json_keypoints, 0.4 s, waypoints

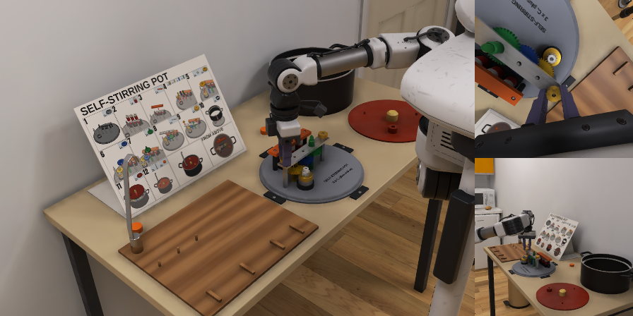R 631 67 101, 0 0 -100, -88 47 0, 23. Base. Camera -193 831 835, 67 -50 -54, -63 -78 -6
{"arm": {"points": [630.5, 66.4, 221.0, 649.9, 56.8, 101.0, 611.9, 77.2, 101.0]}, "base": [0.0, 0.0, 0.000]}

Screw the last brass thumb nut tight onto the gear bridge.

{"arm": {"points": [630.2, 67.0, 221.9, 633.3, 50.2, 101.9, 628.4, 84.0, 101.9]}, "base": [0.0, -0.1, 0.000]}
